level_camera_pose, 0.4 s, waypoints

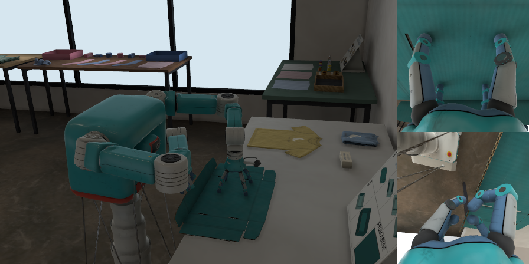R -90 722 1295, 3 100 -1, 66 -3 -75, 6, tips 0 0 123, 19 0 91, 0 20 91, -19 0 91. L 115 768 1408, 0 100 0, 47 0 -88, 126, tips 0 73 123, 73 0 123, 0 -73 123, -73 0 123. Base. Camera 781, -1 35 94, 100 4 0
R478680574503600499566497425006t500500500i500500500m500500500r500500500 L529692602500600500547500412126t500500500i500500500m500500500r500500500 B500500500

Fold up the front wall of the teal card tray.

Rt500501500r500500501 L529697602499600500547500412120i498500500m500503501r501500500
